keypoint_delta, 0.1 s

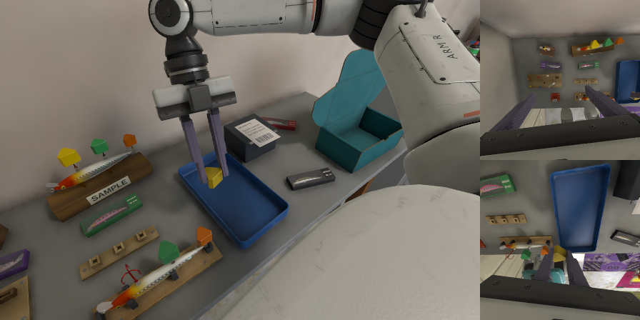R -51 310 301, 18 92 -36, 91 -1 42, 30. L -400 132 150, 0 100 0, 72 0 69, 128. Base. Camera 1296, 0 68 73, 100 0 0

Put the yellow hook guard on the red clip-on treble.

R474501461514500508462501478 L500500500 B500500500
